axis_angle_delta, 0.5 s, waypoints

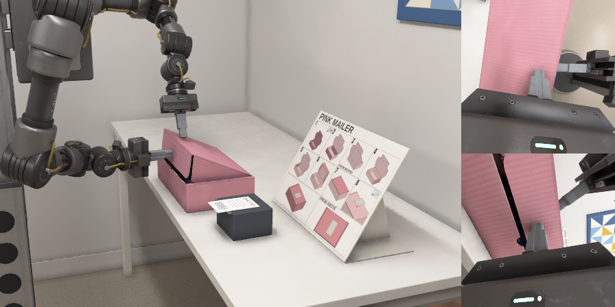R 360 14 904, 98 19 -4, 4 1 100, 0. L 416 44 954, 0 -42 -91, -100 -2 0, 0. Base. Camera -32 -1623 1412, 33 90 -29, 94 -34 1

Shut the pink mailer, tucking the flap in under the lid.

right position: -0.1 0.0 -0.8; rotation: 0.20 -0.96 0.18 1.9
left position: -0.6 -0.1 -1.1; rotation: -0.01 0.01 1.00 0.5; gripper: 0.0
base: 0.0 0.0 0.0
